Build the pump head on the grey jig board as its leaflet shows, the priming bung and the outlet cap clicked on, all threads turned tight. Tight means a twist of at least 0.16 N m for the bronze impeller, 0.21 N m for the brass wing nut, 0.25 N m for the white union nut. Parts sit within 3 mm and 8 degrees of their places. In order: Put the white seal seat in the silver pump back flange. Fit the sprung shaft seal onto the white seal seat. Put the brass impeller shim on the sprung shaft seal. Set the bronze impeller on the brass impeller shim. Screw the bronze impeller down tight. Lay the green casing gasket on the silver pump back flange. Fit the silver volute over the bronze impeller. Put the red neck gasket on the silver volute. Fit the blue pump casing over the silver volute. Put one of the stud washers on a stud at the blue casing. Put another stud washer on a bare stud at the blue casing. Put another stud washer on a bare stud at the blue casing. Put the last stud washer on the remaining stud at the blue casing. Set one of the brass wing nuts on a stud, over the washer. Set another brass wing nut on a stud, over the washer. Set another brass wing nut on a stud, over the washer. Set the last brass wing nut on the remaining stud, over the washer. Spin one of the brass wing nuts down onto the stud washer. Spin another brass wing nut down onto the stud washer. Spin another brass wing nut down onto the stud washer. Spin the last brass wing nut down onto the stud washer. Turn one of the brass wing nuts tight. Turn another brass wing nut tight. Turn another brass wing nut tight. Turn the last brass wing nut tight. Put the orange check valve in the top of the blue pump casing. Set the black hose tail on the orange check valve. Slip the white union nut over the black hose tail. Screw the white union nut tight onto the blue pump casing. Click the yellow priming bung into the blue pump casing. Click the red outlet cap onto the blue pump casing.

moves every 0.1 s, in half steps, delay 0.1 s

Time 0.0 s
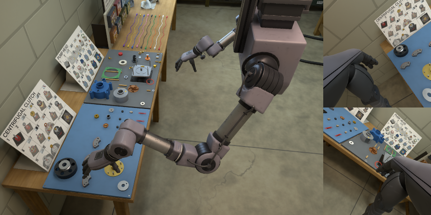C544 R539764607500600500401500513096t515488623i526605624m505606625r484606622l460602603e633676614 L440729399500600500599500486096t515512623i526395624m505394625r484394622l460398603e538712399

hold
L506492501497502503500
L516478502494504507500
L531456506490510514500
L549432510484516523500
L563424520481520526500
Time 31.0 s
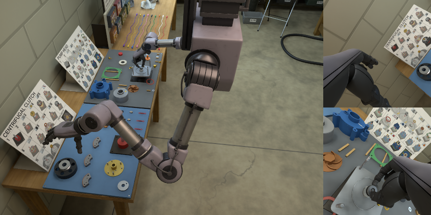C544 R462780640512599500402512514004t514532624i522559624m505545562r488543555l472540551e551710603 L407705411471594484591521463096t515512623i526395624m505394625r484394622l460398603e504713390

R498510500
R498496500
hold
hold
hold
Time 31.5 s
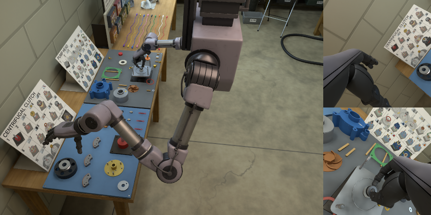C544 R462780640512599501402512514005t514532624i521558624m505545562r488543555l472540551e551710603 L407705411471594484591521463096t515512623i526395624m505394625r484394622l460398603e504713390

hold
hold
R499498498
R499496498
R500494500
hold
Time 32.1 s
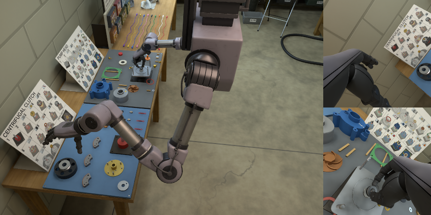C544 R462780640512599501402512514004t514532624i521558624m505545562r488543555l472540551e551710603 L407705411471594484591521463096t515512623i526395624m505394625r484394622l460398603e504713390

hold
R498498500
hold
hold
R498500501498500501500
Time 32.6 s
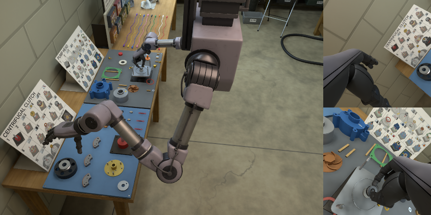C544 R462779640512599500402512514004t514532624i521558624m505545562r488543555l472540551e552709603 L407705411471594484591521463096t515512623i526395624m505394625r484394622l460398603e504713390

R497502503487500503500
R497504505477500502500
R497506505481500501500
R496508501
R499500498500500500500
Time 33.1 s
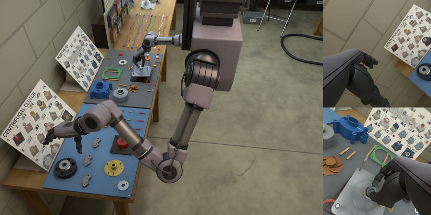C544 R462780640511599489401512512002t514533624i521556623m505545562r488543555l472540551e549707606 L407705411471594484591521463096t515512623i526395624m505394625r484394622l460398603e504713390

hold
R499500498500500502500
Rt502505499i500501501m500500501r500499501
R499502498m500500502r500499502l500500501
hold
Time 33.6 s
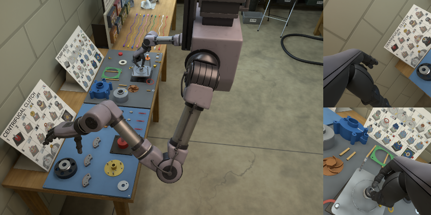C544 R462780640510599489401512512001t514533623i521555623m505545563r488543556l472540551e549707606 L407705411471594484591521463096t515512623i526395624m505394625r484394622l460398603e504713390

Rm500500502l500499501
Rr500500501l500499501
hold
hold
hold
Rm500499500
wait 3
R499500498
R499498498
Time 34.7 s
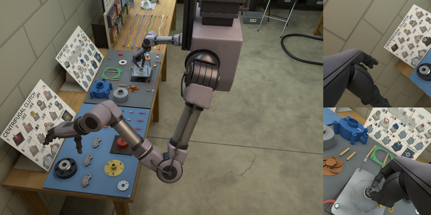C544 R462780640510599489401512512001t514533624i521555624m505544565r488542558l473539553e549707606 L407705411471594484591521463096t515512623i526395624m505394625r484394622l460398603e504713390

R499496498t502506499i500499500
hold
R500498500498500500500t502506499i500498500
Rt501506499i500497499
R500502498t501505499i500497499m500501499r500500499l500501499
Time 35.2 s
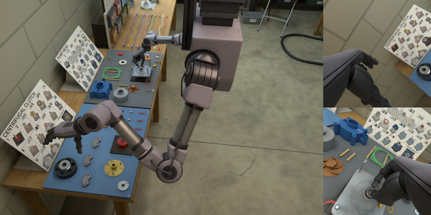C544 R462779640510599488401512512000t515538623i521554624m505544565r488542558l473539553e549707606 L407705411471594484591521463096t515512623i526395624m505394625r484394622l460398603e504713390

Rm500501498
Rr500500498l500501499
hold
Rm500500499r500501499l500500499
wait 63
R500500500t501501499i500501500m500500501r500499501l500500501
R500496498502502499500t501493501i501509502m500499505r500498504l500499504
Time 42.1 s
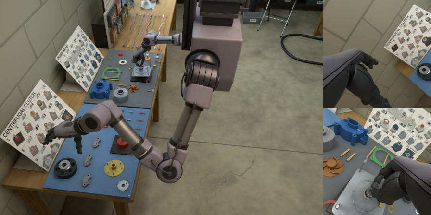C544 R462779640510599488401512512000t515539623i521552623m505545563r488543556l472540551e549707606 L407705411471594484591521463096t515512623i526395624m505394625r484394622l460398603e504713390

R500494498506510491500t500485502i501517503m500499506r500499507l500500506
R503494497510518484500t500483502i502517502m500498508r500498509l501498507
R501494496513520481500m500500507
R503496497513518483500
R502498499509512490500
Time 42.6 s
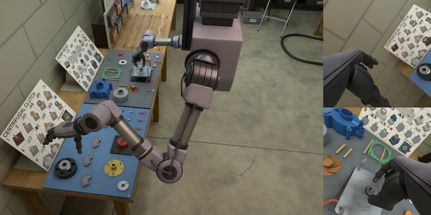C544 R463777640522597494406523527020t515522625i523571626m505544573r489540566l473538559e548710602 L407705411471594484591521463096t515512623i526395624m505394625r484394622l460398603e504713390

R500498500505506495500m500500501
hold
hold
hold
R500502500
R500506500
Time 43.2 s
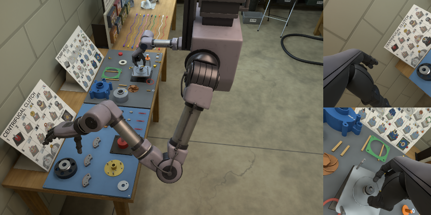C544 R463777640524597496408524530021t515521625i523571626m505544574r489540566l473538559e547711601 L407705411471594484591521463096t515512623i526395624m505394625r484394622l460398603e504713390

R500510500
R500512500500500502500
R500512500
R502512499
R500510498
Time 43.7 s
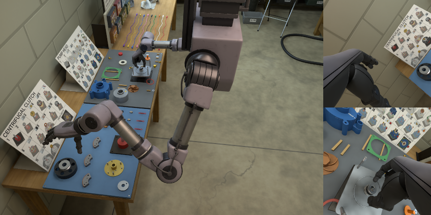C544 R463780640523597496408523530021t515521625i523571626m505544574r489540566l473538559e546712600 L407705411471594484591521463096t515512623i526395624m505394625r484394622l460398603e504713390

R500510500501500502500
R500510500
R502512500
R500508500
hold
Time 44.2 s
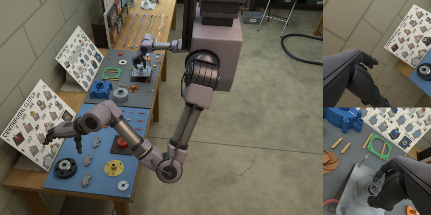C544 R463783640522597496407522530021t515521625i523571626m505544574r489540566l473538559e546713599 L407705411471594484591521463096t515512623i526395624m505394625r484394622l460398603e504713390

hold
Rt500503500i500498500
Rt500506500i500495500
Rt500506500
Rt500506500i500495500
Rt500505500i500495500
Rt499500500i500495500
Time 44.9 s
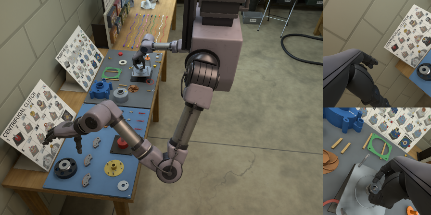C544 R463783640522597496407522530012t515527625i522566626m505544574r489540566l473538559e546713599 L407705411471594484591521463096t515512623i526395624m505394625r484394622l460398603e504713390

Rt500502499i500498499
Rt501507498i500495498m500500499r500500499l500500499
Rt501511497i499492497m500500497r500500497l500500497
hold
Rm500500497r500500497l500500498
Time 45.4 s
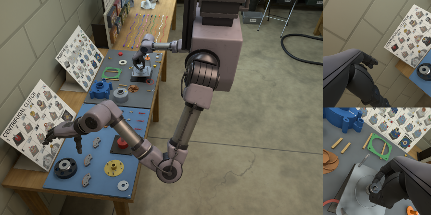C544 R463783639522597496407522530010t515529624i522564625m505544573r489540565l473538558e546713599 L407705411471594484591521463096t515512623i526395624m505394625r484394622l460398603e504713390

Rm500500497r500500497l500500498
Rm500500497r500500497l500500498
R500500502501500502500m500500497r500500497l500500498
R502500500508500517500
R507498498517500531500t502509498m500500497r500501497l500501498
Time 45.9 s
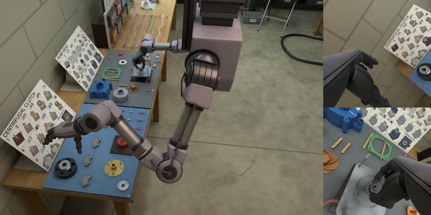C544 R463783639521598497407521530009t514529624i522564625m505544568r489540560l473538554e547713599 L407705411471594484591521463096t515512623i526395624m505394625r484394622l460398603e504713390

R507502498515500529500
R503506497510500519500m500500497r500501498l500501498
R500508498506500510500
R500500500497500495500m500501498r500501499l500501499
hold
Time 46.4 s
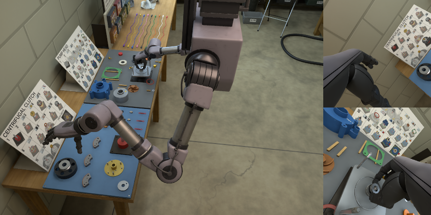C544 R464784639503600507405500531009t515529624i522563625m505544564r488542557l473539552e557714598 L407705411471594484591521463096t515512623i526395624m505394625r484394622l460398603e504713390

R497494503
hold
hold
hold
R500502500501500502500
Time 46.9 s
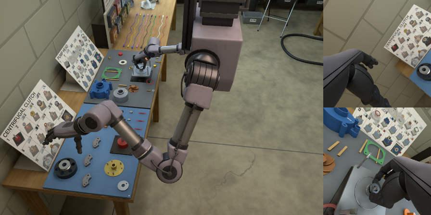C544 R464783639505600505405503531010t515529624i522563625m505545563r488542556l472540551e556713598 L407705411471594484591521463096t515512623i526395624m505394625r484394622l460398603e504713390

R500504500507500506500
R500506498509500506500
R500510498
R500510502501500502500
R500508502
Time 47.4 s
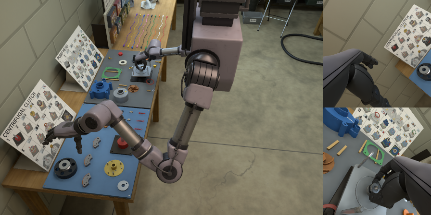C544 R464784639502600509405499531010t515529624i522563625m505545563r488542556l472540551e558715596 L407705411471594484591521463096t515512623i526395624m505394625r484394622l460398603e504713390

R500506500
R500498500
hold
hold
hold
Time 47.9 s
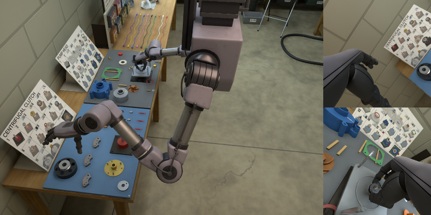C544 R464784639501600510405498531010t515529624i522563625m505545563r488542556l472540551e558715596 L407705411471594484591521463096t515512623i526395624m505394625r484394622l460398603e504713390

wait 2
Rt501505499i500497499
Rt500499500i500499500
Ri500501500
hold
Rt500499500i500501500
Ri500501500
Rt500495500i500505500m500500501
Ri500506500m500499505r500499505l500499504
Rm500500506
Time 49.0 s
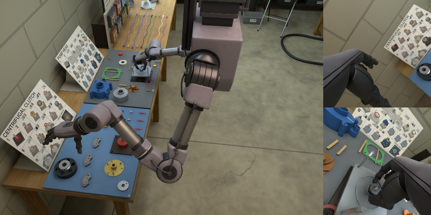C544 R464784639501600510405498531017t515524625i522567625m505545564r488542556l472540551e558715596 L407705411471594484591521463096t515512623i526395624m505394625r484394622l460398603e504713390

Rm500500506r500499505l500499505
Rm500500506r500499505l500499504
Rm500499505r500499504l500499504
Rr500499503
R500496500
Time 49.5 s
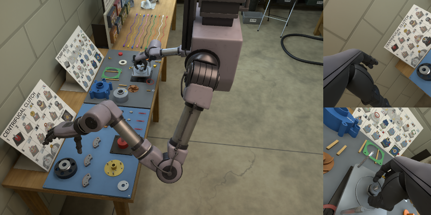C544 R464784639501600510405498531020t515522625i523571625m505543574r489540565l473538559e558715596 L407705411471594484591521463096t515512623i526395624m505394625r484394622l460398603e504713390

R500484500r500500501
R500466500
R500444500
R502428500
R500430500
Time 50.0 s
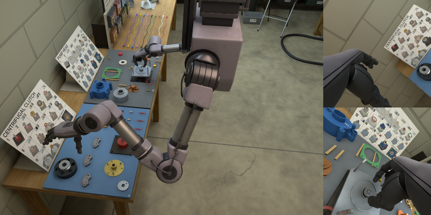C544 R464775639501600510405498531020t515522625i523571625m505543574r489540566l473538559e561711600 L407705411471594484591521463096t515512623i526395624m505394625r484394622l460398603e504713390

R500450500
R498470500
R500488500
hold
hold
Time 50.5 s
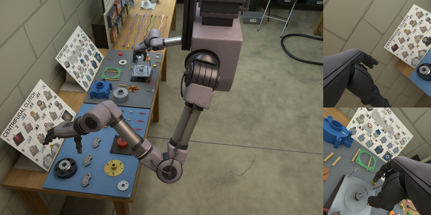C544 R464765639501600510405498531020t515522625i523571625m505543574r489540566l473538559e564703607 L407705411471594484591521463096t515512623i526395624m505394625r484394622l460398603e504713390

hold
Rt500499500i500502501
Rt500492501i501510502
Rt500480501i502522502
Rt500472499i502527499
Rt500475497i502522497
hold
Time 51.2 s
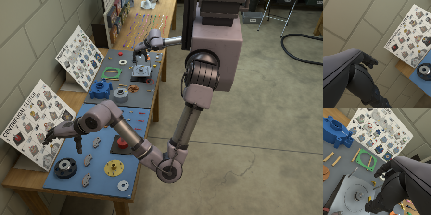C544 R464765639501600510405498531050t515503626i525593627m505543574r489540566l473538559e564703608 L407705411471594484591521463096t515512623i526395624m505394625r484394622l460398603e504713390

hold
hold
hold
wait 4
R500500516498506500500t500508502i499495501
R500500539496514501500t500511502i499491501
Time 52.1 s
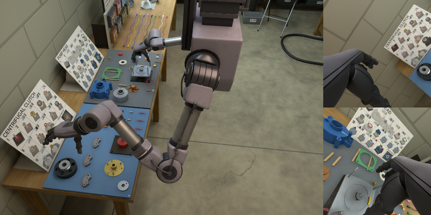C544 R464765639501600510405498531071t515488623i526604625m505543574r489540566l473538559e564703608 L407705411471594484591521463096t515512623i526395624m505394625r484394622l460398603e504713390

R501500568496524501500t500513501i499489500
R502502589493532502500t500512497i499490499
R502506596491534502500t500510492i499490494
R503512592493532502500t500509488i499490490
R502530565495524503500t501509487i500491487
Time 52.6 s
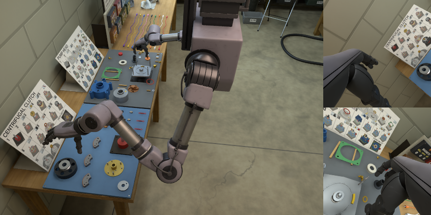C544 R464766658501600503415500553043t515507621i524587624m505543574r489540566l473538559e557701611 L407705411471594484591521463096t515512623i526395624m505394625r484394622l460398603e504713390

R501548537498514501500t501510491i500491490
R500560515500506500500t500510496i499491495
R499566504t500510499i499490498
R499566498t500505500i500495500
R499562498i500496500
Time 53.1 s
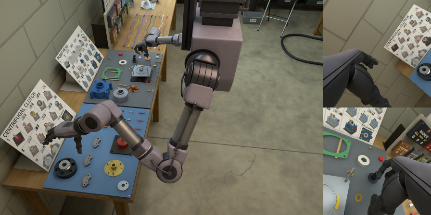C544 R464779668501600499422501563020t515522609i523571610m505543574r489540566l473538559e545708605 L407705411471594484591521463096t515512623i526395624m505394625r484394622l460398603e504713390

R500548500
R500530500t500501500
R500514500t500498499i500498499
Rt500503499i499495498m500500499r500500499l500500499
Rt500501500i500501500m500500501r500500501l500500501
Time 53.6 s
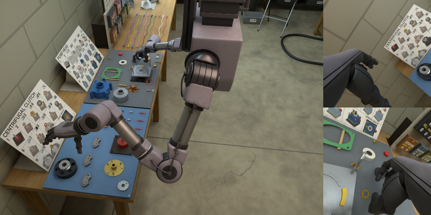C544 R464790668500600500422500563015t516524608i523567610m505543574r489540566l473538559e538711601 L407705411471594484591521463096t515512623i526395624m505394625r484394622l460398603e504713390

Rt500502500i500499500m500501500r500500499l500500499
R500502500i500502501m500500501r500500501l500500501
R500512500
R500524500t500499500
R500540500i500501500
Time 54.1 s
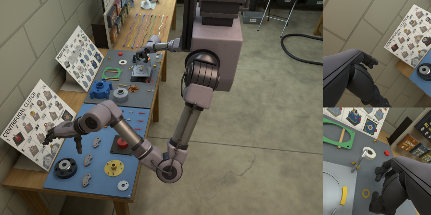C544 R464793668501600500422500563013t516526608i523566610m505543575r489540567l473537560e535711600 L407705411471594484591521463096t515512623i526395624m505394625r484394622l460398603e504713390

R500550498
R499544498
R500532500
R500520502
R500508500
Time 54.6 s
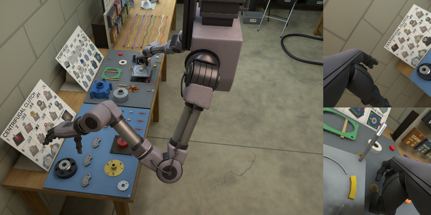C544 R464802668500600500422500563014t516526608i523567610m505543575r489540567l473538560e524710597 L407705411471594484591521463096t515512623i526395624m505394625r484394622l460398603e504713390

hold
R502502500
hold
hold
Rt500502501i500499501
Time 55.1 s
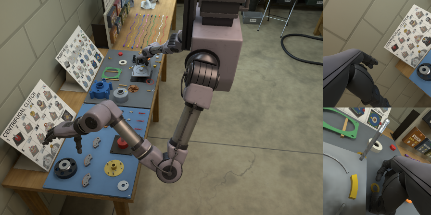C544 R464803668500600500422500563014t516526608i523567609m505543575r489540567l473538560e521709597 L407705411471594484591521463096t515512623i526395624m505394625r484394622l460398603e504713390

Rt500505501i500496501
hold
Rt500499500i500499500r500500499
Rt500501499i500498499m500500498r500500498l500500498
Rt500503498i500497498m500500497r500500497
R500502498m500500497r500500497l500500497
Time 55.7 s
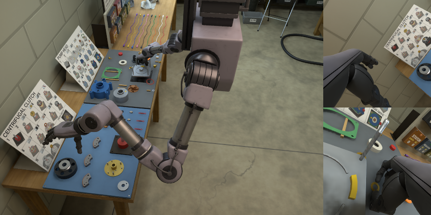C544 R464803668501600500422500563009t516529608i522563609m505543574r489540566l473538560e521709597 L407705411471594484591521463096t515512623i526395624m505394625r484394622l460398603e504713390

Ri500497499m500500497r500500497
R500502500m500500497r500500497l500500498
Ri500496499m500500497r500500497l500500498
Rt501504499m500500497r500500497l500500498
hold
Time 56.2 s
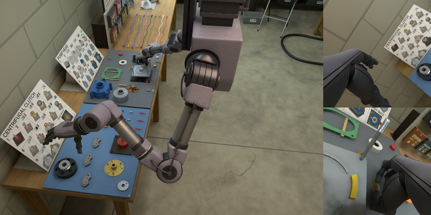C544 R464803668500600500422500563008t515529608i522562609m505543569r489540561l473538556e520709597 L407705411471594484591521463096t515512623i526395624m505394625r484394622l460398603e504713390

Rm500500497r500501498l500501498
hold
R500498498
R502490499m500501499r500501499l500501499
R502472500
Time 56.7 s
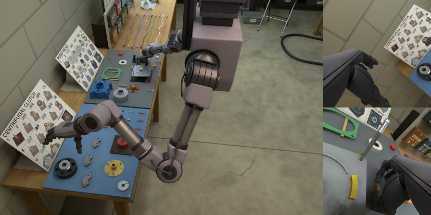C544 R464803667501600500422501563008t516529608i522562609m505543565r488541558l473539553e523710597 L407705411471594484591521463096t515512623i526395624m505394625r484394622l460398603e504713390

R501450502
R500424500
R500406500
R500396498
R500398492500496502500
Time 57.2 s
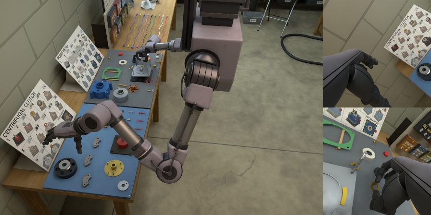C544 R465787668501600501422500563009t516529608i522562609m505544565r488542557l472539553e540711602 L407705411471594484591521463096t515512623i526395624m505394625r484394622l460398603e504713390

R499420471498484501500
R497450448498470500500
R496478418498454500500
R496500404498446501500
R497516408498448501500
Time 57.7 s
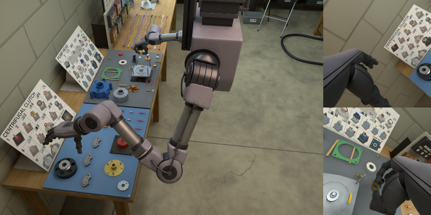C544 R464769657501600501411500545009t516529608i522562609m505544565r488542557l472539553e557701610 L407705411471594484591521463096t515512623i526395624m505394625r484394622l460398603e504713390

R496528427498458500500
R497540454498472500500
R499548479498486501500
R500542492
R499528498
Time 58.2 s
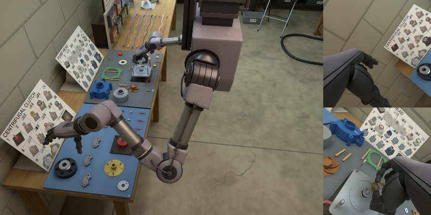C544 R463777640500600500401500514009t516529608i522562609m505544565r488542557l472539553e559706606 L407705411471594484591521463096t515512623i526395624m505394625r484394622l460398603e504713390

R500514500
hold
hold
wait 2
R500502502
R500506506501500502500
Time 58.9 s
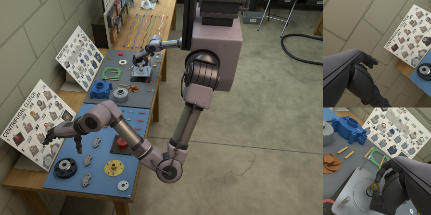C544 R463781640500600500401500514009t516529608i522562609m505544565r488542557l472539553e557708604 L407705411471594484591521463096t515512623i526395624m505394625r484394622l460398603e504713390

R501508504
R502510500
R498512500
R498512500
R500510500
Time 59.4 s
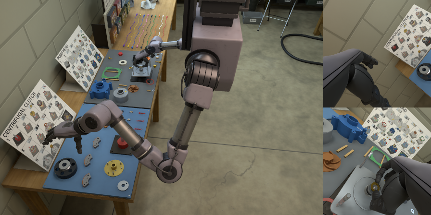C544 R463784640499600500401499514009t516529608i522562609m505544565r488542557l472539553e557709603 L407705411471594484591521463096t515512623i526395624m505394625r484394622l460398603e504713390

R500510500
R500510500
R500508500
R500500500
hold
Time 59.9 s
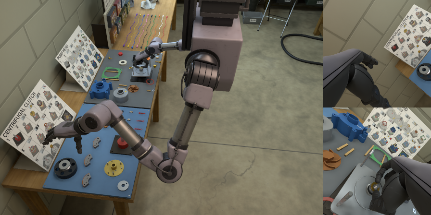C544 R463786640498600500401498514009t516529607i522562609m505544565r488542557l472539553e555710602 L407705411471594484591521463096t515512623i526395624m505394625r484394622l460398603e504713390

hold
R500500500
hold
hold
Rt501502500i500498499
Rt500501500i500499500
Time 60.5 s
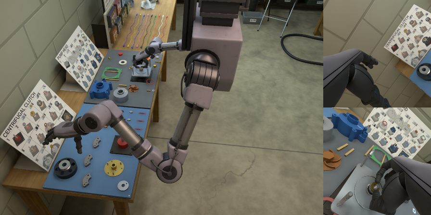C544 R463785640499600501401498514009t516529608i522562609m505544565r488542557l472539553e556710602 L407705411471594484591521463096t515512623i526395624m505394625r484394622l460398603e504713390

Rt500499500i500501500
hold
Rt500498500i500502500
Rt500498500i500502500
Rt500495500i500504500
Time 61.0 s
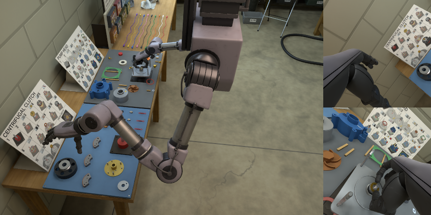C544 R463785640499600501401498514011t516528608i522564609m505544565r488542557l472539553e556710602 L407705411471594484591521463096t515512623i526395624m505394625r484394622l460398603e504713390

Rt500496500
Rt500498500i500503500m500499503r500499503l500499502
Ri500502500m500500506r500499505l500499504
Rm500499507r500499506l500499505
Rm500500506r500499505l500499504
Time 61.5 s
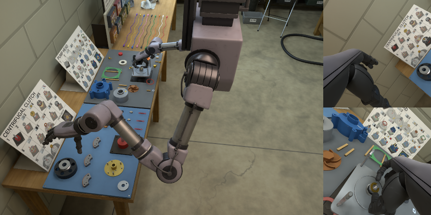C544 R463785640499600501401498514016t516524608i523568609m505544569r489541561l473538555e556710602 L407705411471594484591521463096t515512623i526395624m505394625r484394622l460398603e504713390

R500494500r500499504
R500484500r500500502l500500502
R501466502m500500501r500500501
R500442502
R500434500
